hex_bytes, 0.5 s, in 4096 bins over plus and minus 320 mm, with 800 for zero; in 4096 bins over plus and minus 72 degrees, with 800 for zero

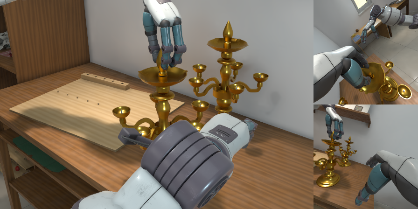R 95 387 566, 3 86 52, 65 -41 64, 119, tips 21 -14 152, 30 130 154, 6 130 155. L 8 292 895, 1 100 -1, -54 1 84, 32, tips 22 -32 153, 34 -84 155, 9 -84 155. Base. Camera 664, -1 42 91, 100 3 0

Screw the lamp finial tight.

80080080080080080000080080080080080080080080080080A7FF8028007E83C9B328008008008017F98028007FA800800800800
